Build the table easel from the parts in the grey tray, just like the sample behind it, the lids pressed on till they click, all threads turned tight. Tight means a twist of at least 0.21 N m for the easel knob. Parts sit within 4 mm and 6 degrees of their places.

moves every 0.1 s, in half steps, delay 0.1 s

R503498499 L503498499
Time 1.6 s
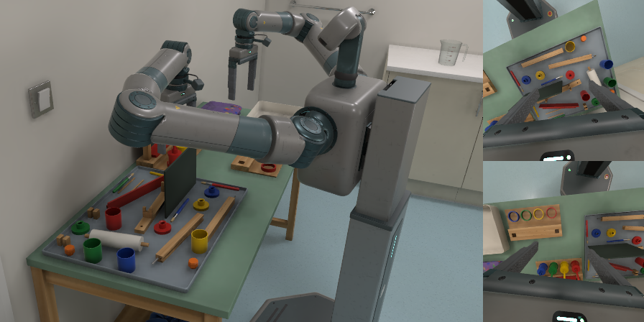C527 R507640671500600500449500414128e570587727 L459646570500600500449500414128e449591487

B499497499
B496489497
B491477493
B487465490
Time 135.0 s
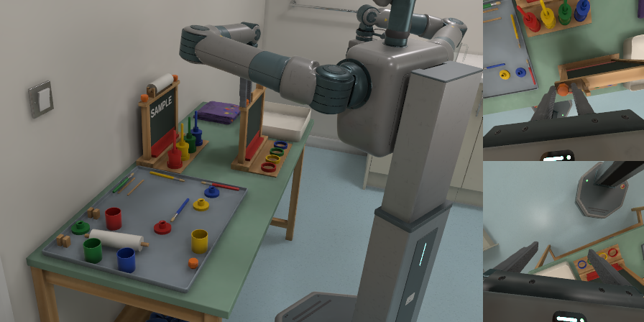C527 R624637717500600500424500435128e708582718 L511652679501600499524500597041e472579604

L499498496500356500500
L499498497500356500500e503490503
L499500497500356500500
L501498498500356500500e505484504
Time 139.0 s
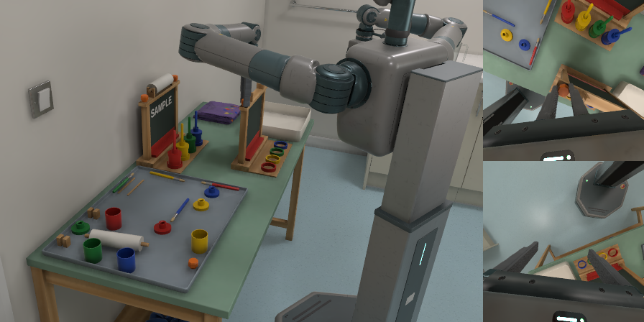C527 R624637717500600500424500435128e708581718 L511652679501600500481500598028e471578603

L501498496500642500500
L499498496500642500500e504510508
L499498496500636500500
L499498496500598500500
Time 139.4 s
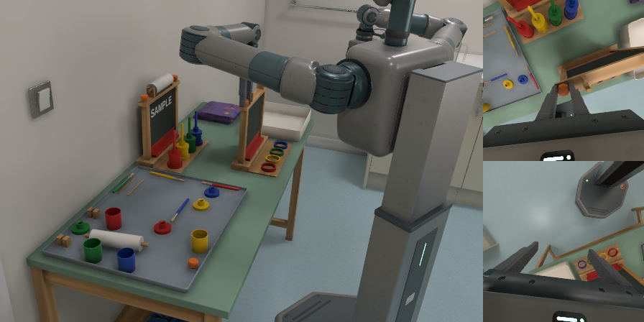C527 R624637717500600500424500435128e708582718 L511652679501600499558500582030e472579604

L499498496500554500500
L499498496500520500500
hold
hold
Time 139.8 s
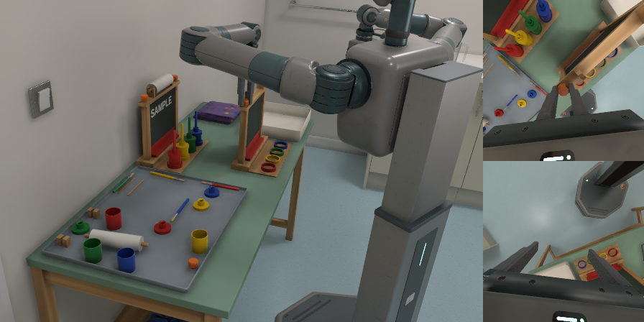C527 R624637717500600500424500435128e708582718 L511652679500600499581500559028e472580604

L501498498500502500516
hold
hold
hold
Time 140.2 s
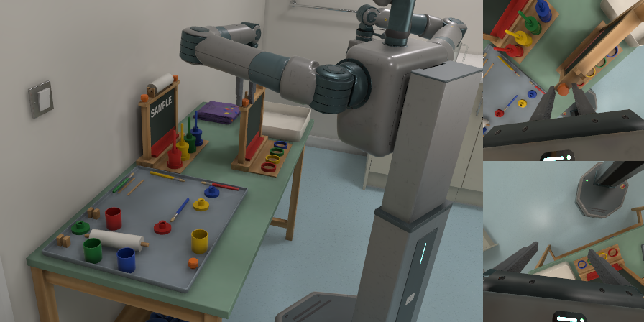C527 R624637717500600501424500435128e708582718 L511652679500600499581500558044e472580604

L499496496
L499486496
L499472496
L499446497
L499424497500500500493
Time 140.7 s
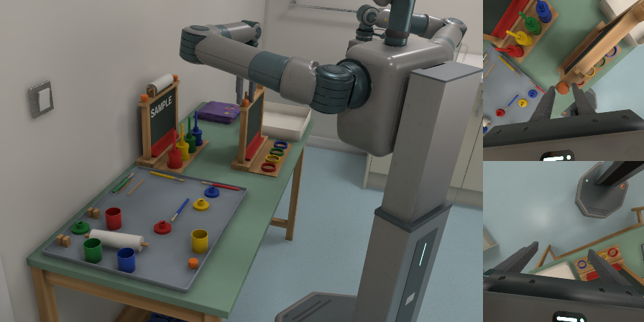C527 R624637717500600500424500435128e708582718 L511650679501600499581500558044e472579604

L499414497
L501422496e508456501
L501446496
hold
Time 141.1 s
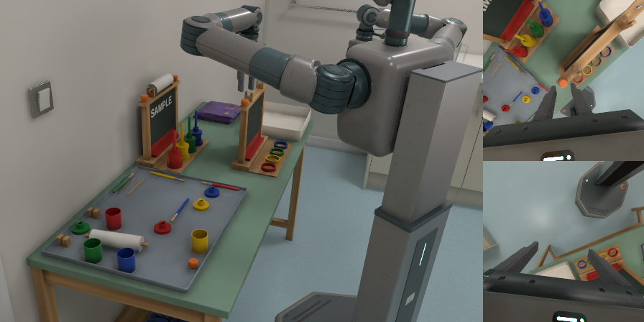C527 R624637717500600501424500435128e708582718 L511637679501600499582500558037e472573604

hold
hold
L499498497
R499488496e497492503 L501490498e503492503
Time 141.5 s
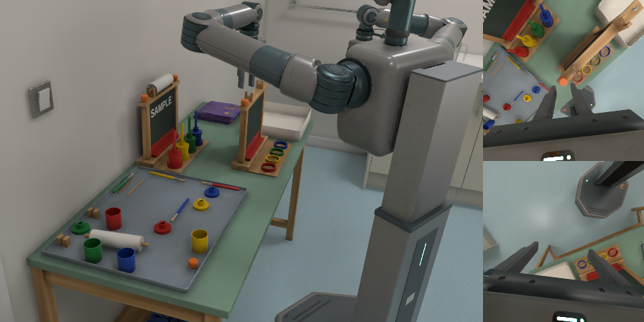C527 R624637717500600500424500435128e708581718 L511635679500600499582500558037e473570604

R499472496e497476501 L501474496e503476503
R499452496e495462502 L501454496e503462503
R501444496e495454502 L499442496e501454503
R499440497e495450502 L499438497e501450503
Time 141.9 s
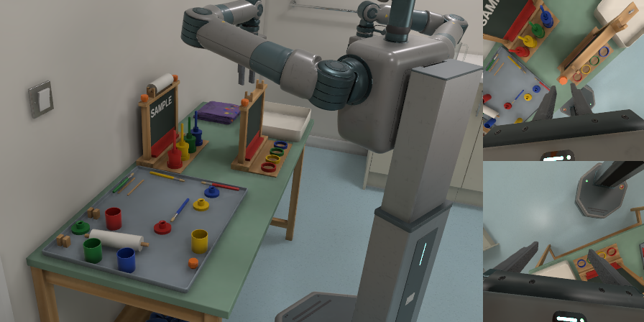C527 R624632716500600500424500435128e708578718 L511630679501600499582500558037e473567604

R499446497e497450503 L499444497e501452503
R499448497e497450503 L499450497e501452503
R501448498e497450501 L499450497e501452503
R501450498e497452501 L499450496e501454503
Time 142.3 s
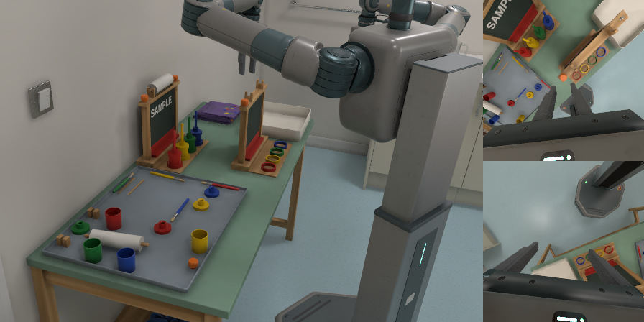C527 R624623717500600500424500435128e708570718 L511621679501600499581500558037e473558604

R501458496e497456501 L499460496e501460504
Re497468501 L501476496e501472504
Le501488504
R499498497
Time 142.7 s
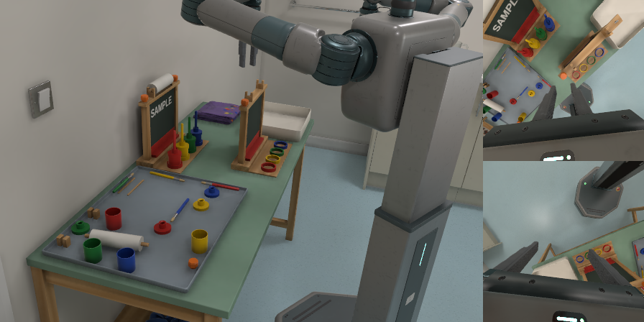C527 R624617716500600501424500435128e708562718 L511615679500600499581500558037e473550604

hold
hold
R499496496 L499496496
B500499501
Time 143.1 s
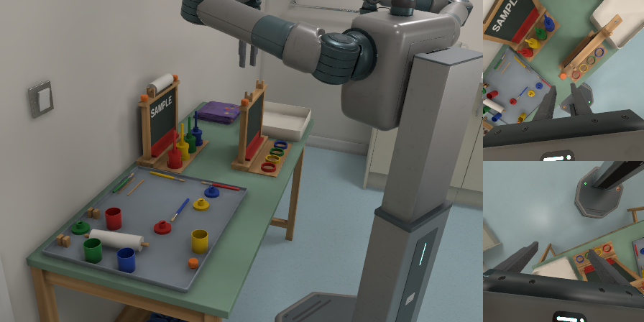C527 R624617717500600500424500435128e708561718 L511615679500600499581500558037e473550604

B503493507
B508482518
B514469531
B519457542
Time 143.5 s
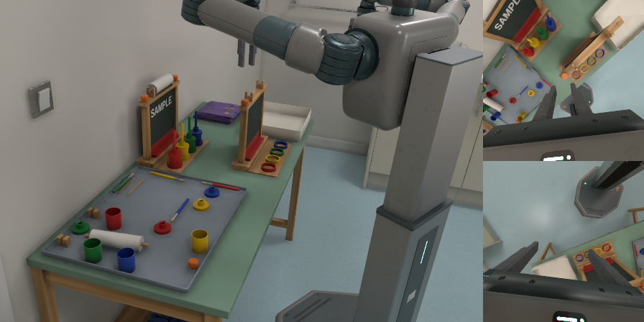C527 R621616720500600501426501433128e707561722 L510614678501600499580500561037e474550603

B523448550
B526442556
B528440560
B529440560
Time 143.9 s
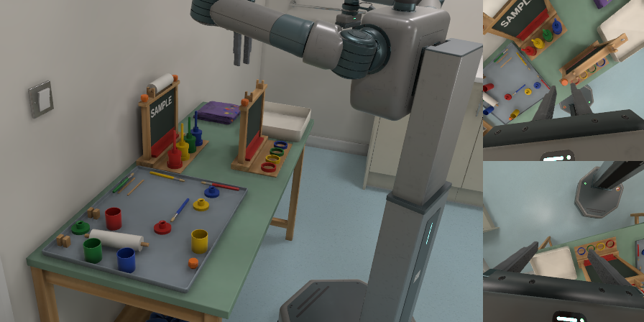C527 R610617742500600500436500423128e695561753 L506615685501600499570500571037e480550603

B527444557
B524449552
B520457544
B515467533
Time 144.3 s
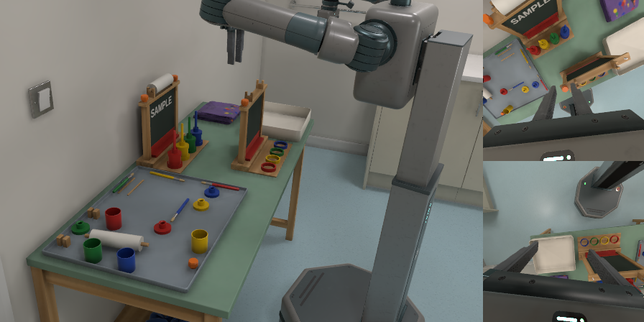C527 R593617761500600500449500414128e674561786 L499615688501600499558500582037e487550604

B509479521
hold
hold
hold
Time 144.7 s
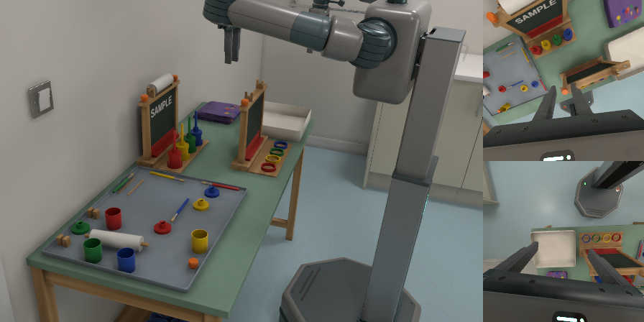C527 R587617767500600500454500411128e664561799 L497615689501600499554500584037e490550604

hold
hold
hold
hold
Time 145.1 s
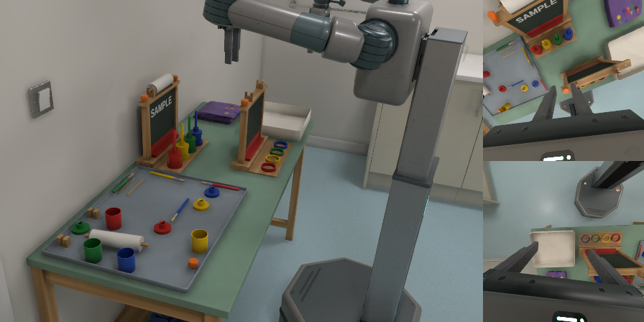C527 R587617766500600501454500411128e665561799 L497615688501600499554500584037e490550604

hold
hold
hold
hold
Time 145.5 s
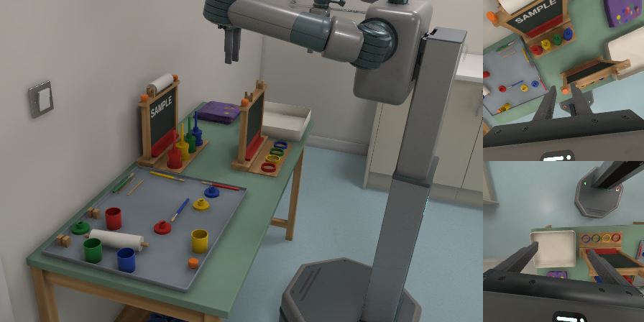C527 R587617766500600500454500411128e665561799 L497615689501600499554500584037e490550604

hold
L501496498
L501482496
L502468490500498500500
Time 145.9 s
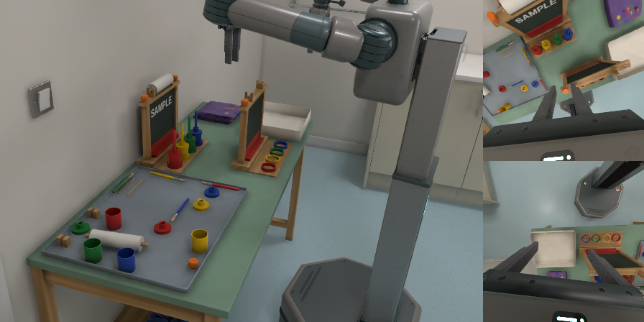C527 R587617766500600500454500411128e665561799 L497614689501600499554500584037e490550604

L498470471500488500500
L494484447500476500500
L489516413500458500500
L485544384500444500500e486520391
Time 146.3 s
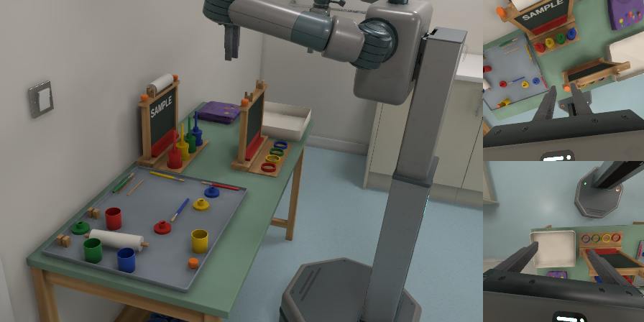C527 R587617766500600500454500411128e665561799 L496611684501600499546501589037e490548601

L482568362500432500500e489530366
L480576350499426502500
L481580346499424502500
L481580346499424502500
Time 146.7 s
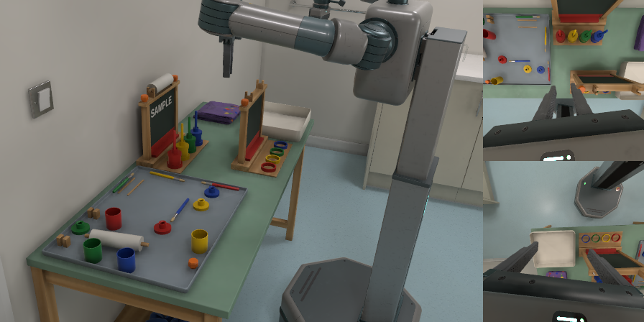C527 R587617766500600500454500411128e665561799 L493622661500600500509500600037e488552580

L481582346500424500500
L481580346498424499500e533542357
L481582346498424499500
L481580346498424499500
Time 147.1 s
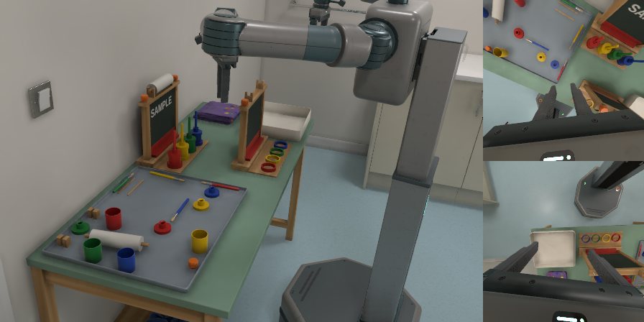C527 R587617766500600500454500411128e665561799 L490636636500600500465500594037e492560554

L481580346500424500500
L479580346500424500500
L481580346499424502500
L481580346497424501500e579530388
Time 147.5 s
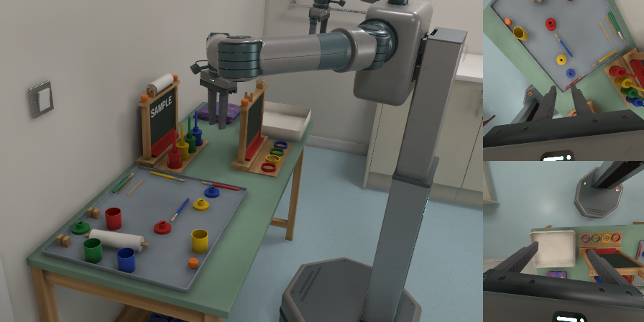C527 R587617766500600500454500411128e665562799 L487650610501600500427500569037e502568530

L481580346497422501500e579520399
L481580348499424502500
L481580348499424502500
L481580348499424502500
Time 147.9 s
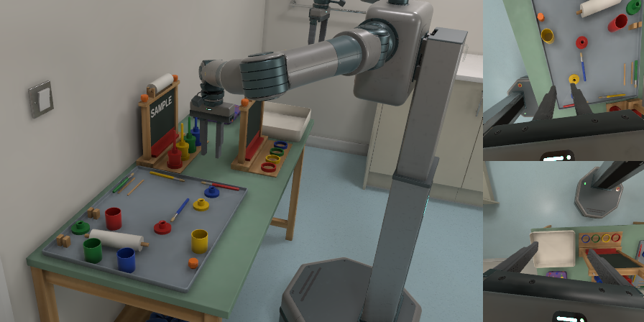C527 R587617766500600500454500411128e665562799 L484664584500600500404500530037e517572512

L481580348500424500500
L481580346500424500500
L481580348499424502500
L481580348499424502500
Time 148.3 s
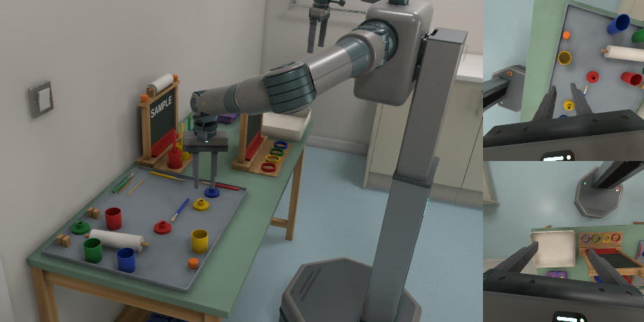C527 R587617766500600500454500411128e665562799 L481678558501600500401501485037e530575500

L480578350497424501500
L481576353499426502500
L483574370499434502500
L488572393499446502500
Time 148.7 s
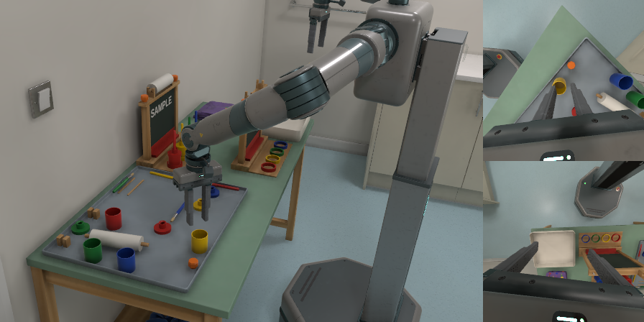C527 R587617766500600501454500411128e665562799 L478692533501600500418501443037e536575496

L493564431499466502500
L498554465497482501500
L500534489
hold
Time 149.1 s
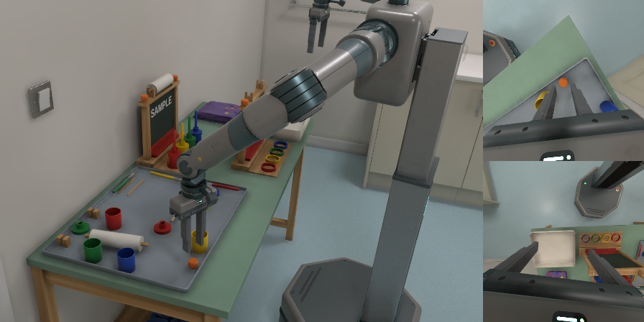C527 R587617765500600501454500411128e664562799 L476703521500600500431500428037e535578497

L502502501
hold
hold
hold
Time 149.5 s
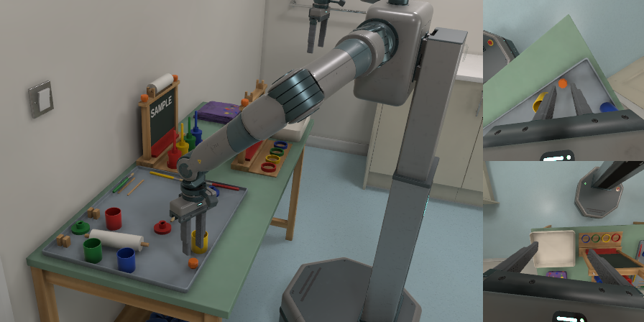C527 R587617766500600501454500411128e664562799 L476704521500600499431500428037e534578498

hold
L501498503
L502498505
hold
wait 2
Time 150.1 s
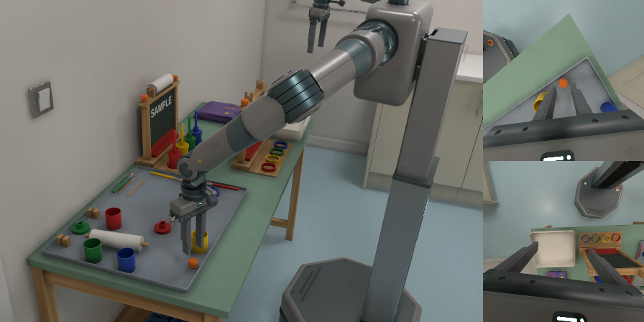C527 R587617766500600501454500411128e664562799 L476704521500600499431500428037e534578498

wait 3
L502508501
L503522499502502501500e481504512
L503542499502504501500
L501556498
